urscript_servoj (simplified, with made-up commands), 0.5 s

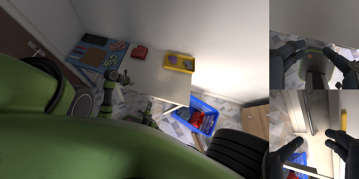R joints -67 -27 99 -29 -60 82, 333 -52 729, 93 0 -37, 37 -8 93, 42, tips 0 -30 146, 12 29 146, -12 29 147. L joints 8 -16 134 43 -98 99, 403 184 913, 27 0 -96, 14 -99 4, 33, tips 0 26 146, 12 -24 147, -12 -24 147. Torso joints 629. Base. Camera 87 18 1610, 37 12 -92, 31 -95 0
right: servoj([-1.1639, -0.4684, 1.7210, -0.5023, -1.0471, 1.4227])
right: rq_move(170)
right: set_thumb([0.000, -0.030, 0.146])
right: set_index([0.012, 0.029, 0.146])
right: set_middle([-0.012, 0.029, 0.147])
left: servoj([0.1351, -0.2816, 2.3321, 0.7468, -1.7112, 1.7234])
left: rq_move(189)
left: set_thumb([0.000, 0.026, 0.146])
left: set_index([0.012, -0.024, 0.147])
left: set_middle([-0.012, -0.024, 0.147])
set_torso([0.629])
set_base([0.000, 0.000, 0.0000])

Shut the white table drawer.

right: servoj([-0.9533, -0.6322, 2.0210, -0.2241, -1.0951, 1.1507])
right: rq_move(169)
right: set_thumb([0.000, -0.030, 0.145])
right: set_index([0.012, 0.030, 0.147])
